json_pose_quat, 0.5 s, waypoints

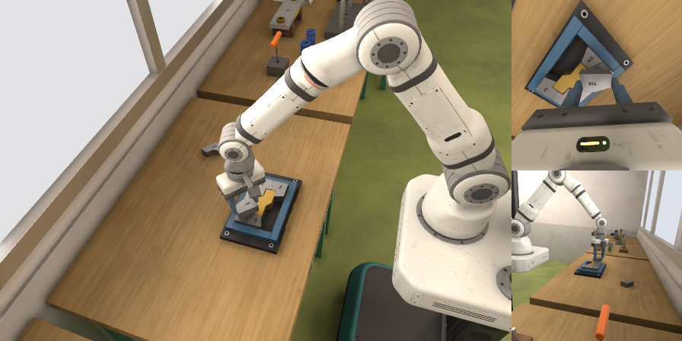R 567 109 901, 1 0 -100, 67 75 0, 55. Camera 286 664 1720, 26 -61 -75, -94 -32 -7
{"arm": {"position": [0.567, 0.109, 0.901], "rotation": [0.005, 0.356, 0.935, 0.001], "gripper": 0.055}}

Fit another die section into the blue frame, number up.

{"arm": {"position": [0.515, 0.115, 0.898], "rotation": [0.003, 0.033, 0.999, 0.001], "gripper": 0.045}}
